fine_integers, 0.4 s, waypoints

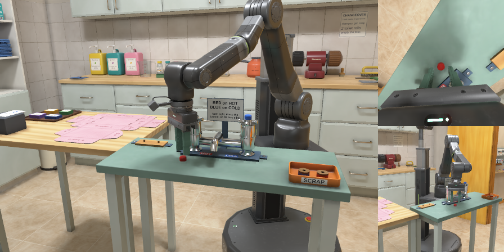R 370 -493 858, 0 0 -100, -93 -36 0, 37. Camera 1239 -562 1175, -96 10 -27, 11 99 -3
37035,-49311,85828,-25940,17702,15,3674

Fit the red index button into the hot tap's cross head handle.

37034,-49312,83828,-25838,17803,78,1274
